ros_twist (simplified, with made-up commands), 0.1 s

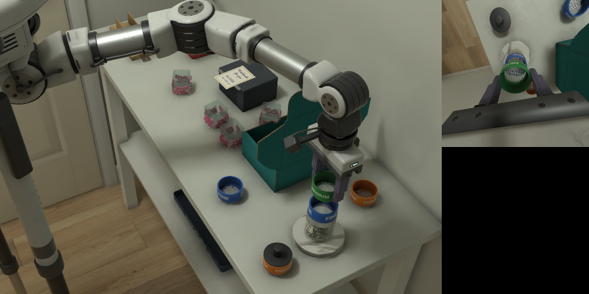R 527 -564 969, 0 0 -100, 31 95 0, 57. Base. Camera -180 -947 1827, 52 49 -70, 68 -73 -1

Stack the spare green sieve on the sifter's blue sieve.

twist: {linear: {x: 0.007, y: 0.007, z: -0.070}, angular: {x: 0.00, y: 0.00, z: 0.00}}
gripper: {position: 0.052}
cmd_vel: {linear: {x: 0.000, y: 0.000}, angular: {z: 0.00}}
